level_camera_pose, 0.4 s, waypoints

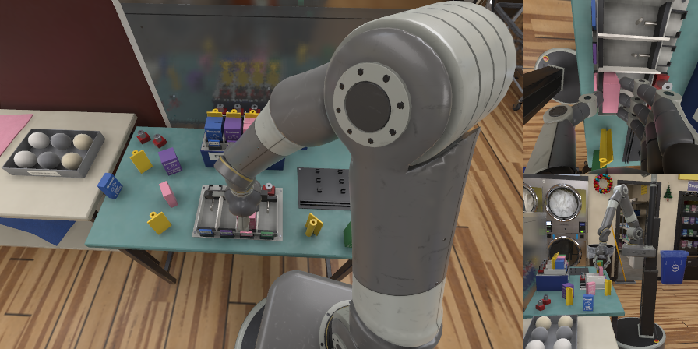R -48 724 341, 1 100 6, 5 -6 100, 22, tips 0 -23 176, 30 23 178, 0 22 178, -30 22 178. Base. Head 15 56. Camera 1704, 0 83 56, 100 0 0
R488681335501600506505494600022t500500500i500500500m500500500r500500500 B500500500 E500500

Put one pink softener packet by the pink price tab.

R488686335501600506505494600009t500514495i500493498m500490497r500492497
